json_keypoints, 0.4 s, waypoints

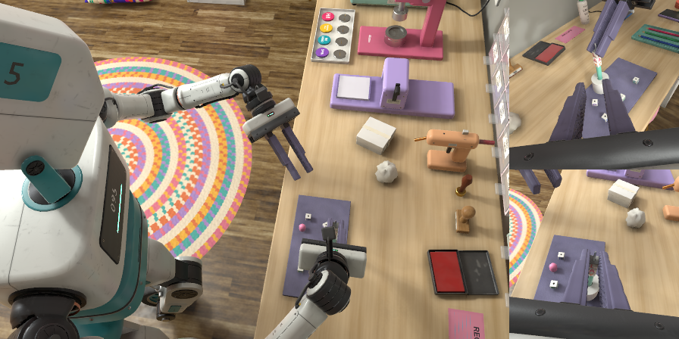R 566 27 141, 22 77 -60, 96 -28 0, 13. L 507 161 177, 41 -77 -49, -88 -47 0, 25. Base. Camera 426 -428 1111, -3 55 -84, 99 -9 -9
{"right": {"points": [539.4, -65.8, 212.4, 550.0, 31.3, 140.8, 581.8, 22.1, 140.7]}, "left": {"points": [457.8, 252.5, 236.1, 487.6, 149.8, 177.1, 527.2, 171.2, 177.2]}, "base": [0.0, 0.0, 0.000]}

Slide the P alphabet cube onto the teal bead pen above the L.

{"right": {"points": [539.3, -67.2, 212.3, 544.1, 31.5, 140.6, 587.5, 19.0, 140.5]}, "left": {"points": [458.5, 251.7, 235.1, 488.3, 149.1, 176.1, 527.9, 170.4, 176.1]}, "base": [-0.2, 0.0, 0.000]}
